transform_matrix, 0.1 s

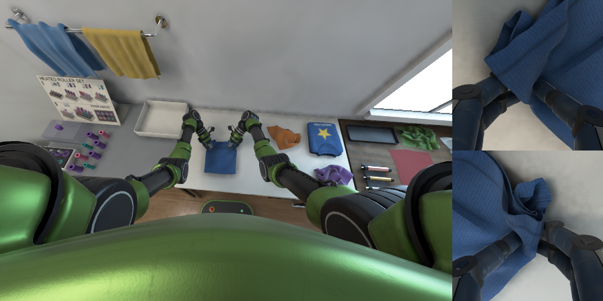R 522 -24 803, -10 12 -99, 66 -73 -16, 7, tips 0 -14 146, 12 10 147, -12 10 147. L 509 139 802, -11 -11 -99, -66 -73 16, 7, tips 0 14 146, 12 -10 147, -12 -11 147. Base. Head 3 66. Camera 93 3 1695, 41 2 -91, 5 -100 0
right matrix: 0.742 0.662 -0.103 0.522 0.670 -0.732 0.122 -0.024 0.005 -0.160 -0.987 0.803; gripper: 0.007; thumb: 0.000 -0.014 0.146; index: 0.012 0.010 0.147; middle: -0.012 0.010 0.147
left matrix: 0.741 -0.663 -0.106 0.509 -0.671 -0.732 -0.115 0.139 -0.002 0.156 -0.988 0.802; gripper: 0.007; thumb: 0.000 0.014 0.146; index: 0.012 -0.010 0.147; middle: -0.012 -0.011 0.147
base: 0.000 0.000 0.000
head: 0.049 1.151

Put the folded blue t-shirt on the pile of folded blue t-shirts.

right matrix: 0.743 0.661 -0.101 0.520 0.669 -0.734 0.119 -0.022 0.005 -0.156 -0.988 0.801; gripper: 0.000; thumb: 0.000 -0.012 0.145; index: 0.012 0.002 0.146; middle: -0.012 0.003 0.146
left matrix: 0.742 -0.662 -0.105 0.507 -0.670 -0.733 -0.112 0.137 -0.003 0.154 -0.988 0.800; gripper: 0.000; thumb: 0.000 0.009 0.146; index: 0.012 -0.004 0.147; middle: -0.012 -0.005 0.147
